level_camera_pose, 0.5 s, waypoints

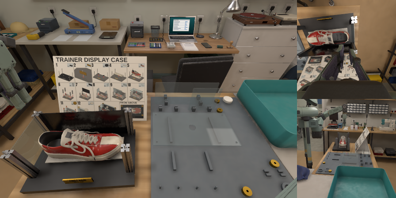R -352 248 280, -1 100 0, -100 -1 5, 15. Base. Head -29 41. Camera 534, 0 66 75, 100 0 0
R412562320499600500400499505015 B500500500 E500500

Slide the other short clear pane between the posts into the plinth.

R456556336500600499412500547018
